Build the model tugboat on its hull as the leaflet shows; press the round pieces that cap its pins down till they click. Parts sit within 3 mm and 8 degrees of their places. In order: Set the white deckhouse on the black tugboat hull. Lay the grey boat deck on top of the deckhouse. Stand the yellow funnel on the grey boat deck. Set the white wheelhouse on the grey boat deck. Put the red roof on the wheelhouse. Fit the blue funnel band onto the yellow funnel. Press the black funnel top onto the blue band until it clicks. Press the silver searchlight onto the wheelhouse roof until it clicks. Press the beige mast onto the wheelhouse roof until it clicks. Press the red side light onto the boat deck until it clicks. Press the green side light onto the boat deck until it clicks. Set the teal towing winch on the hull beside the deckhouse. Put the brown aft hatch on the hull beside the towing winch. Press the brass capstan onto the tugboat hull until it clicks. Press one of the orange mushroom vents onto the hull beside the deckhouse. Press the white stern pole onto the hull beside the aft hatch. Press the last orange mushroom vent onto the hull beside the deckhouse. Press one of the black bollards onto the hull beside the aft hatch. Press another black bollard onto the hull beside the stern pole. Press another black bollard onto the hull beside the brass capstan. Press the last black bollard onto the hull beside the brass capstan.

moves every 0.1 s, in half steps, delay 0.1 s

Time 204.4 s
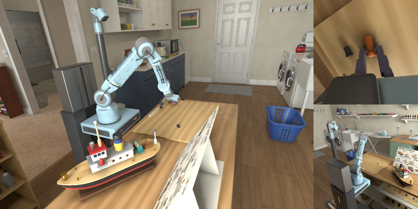C523 R524635570532587538576500435021e481521517

hold
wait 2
R500490500
R499480499
R495470483497504503500
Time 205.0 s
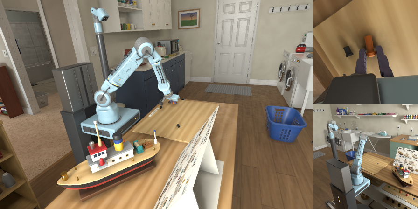C523 R524634570532587538576500435021e481520517

R489464464494506505500
R485458444491510508500
R482458428488514511500
R477456414485518513500
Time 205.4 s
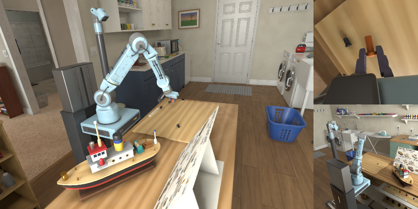C523 R522627563531589534573500432021e472513517

R473456403485518516500e429454523
R473458398485520516500e435462520
R472462396485520519500
R471466395485520519500
